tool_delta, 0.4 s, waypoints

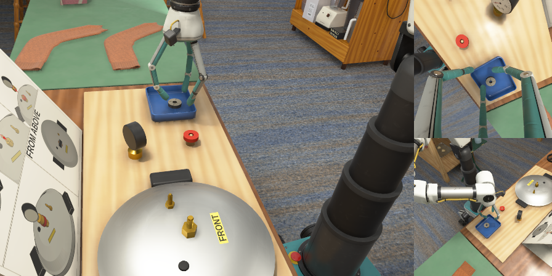R -25 441 714, -1 100 0, -70 0 71, 52, tips 0 -33 200, 28 16 199, -28 16 199. Camera 1380, 5 62 78, 100 -8 0

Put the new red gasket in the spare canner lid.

R546408506500500499501t500500500i500500500m500500500
